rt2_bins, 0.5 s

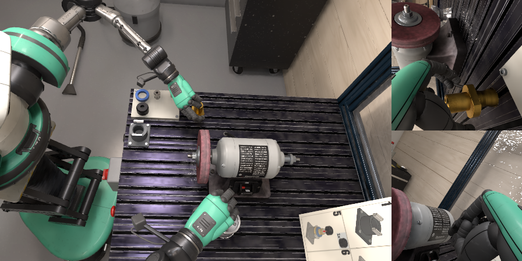R 649 -54 229, 32 63 -71, 42 58 70, 0, tips 21 44 80, 18 48 125, 6 44 75, -10 40 66, -22 39 60. L 543 274 66, 68 21 -70, -36 93 -7, 69, tips 15 -5 125, 23 -88 126, 7 -88 125, -10 -41 64, -21 -38 58. Base. Camera 570 -249 893, -2 47 -88, 98 19 8

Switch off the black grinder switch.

0 128 128 128 128 128 128 255 128 128 128 128 128 128 128 128 128 128 128 128 128 128 128 129 128 168 118 151 158 73 128 128 128 128 128 128 128 128 128 128 128 129 128 127 130 128 128 128
